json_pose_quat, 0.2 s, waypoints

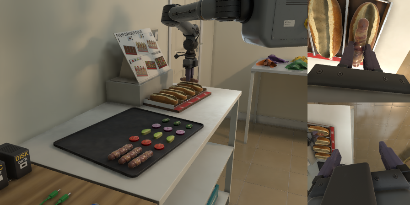R 392 -159 523, 0 0 -100, -50 -87 0, 94. L 543 182 98, -1 0 -100, 64 -77 0, 26. Base. Camera -1075 874 529, 91 -26 -32, -28 -96 0
{"right": {"position": [0.392, -0.159, 0.523], "rotation": [0.001, 0.966, -0.259, 0.000], "gripper": 0.094}, "left": {"position": [0.543, 0.182, 0.098], "rotation": [0.001, -0.939, -0.343, 0.005], "gripper": 0.026}, "base": [0.000, 0.000, 0.000]}

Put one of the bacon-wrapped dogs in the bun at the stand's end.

{"right": {"position": [0.391, -0.158, 0.523], "rotation": [0.000, 0.966, -0.259, 0.000]}, "left": {"position": [0.548, 0.178, 0.094], "rotation": [-0.001, -0.943, -0.333, 0.002], "gripper": 0.025}}
